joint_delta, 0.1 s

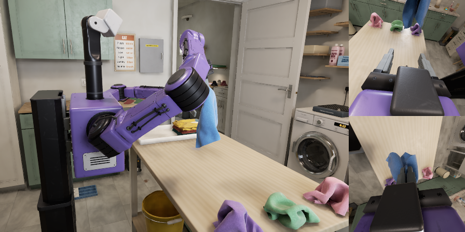R joints 132 40 90 100 -26 -125 9, 461 -130 1211, 34 2 -94, 93 12 34, 7. L joints 100 64 84 109 -8 -55 -55, 486 86 1079, 3 -94 -33, -100 -3 0, 68. Torso joints 697. Base. Camera -8 -959 1357, 37 90 -24, 93 -37 2

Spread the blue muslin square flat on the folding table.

R500500500500500500500501 L490499505501511509485503 B500500500
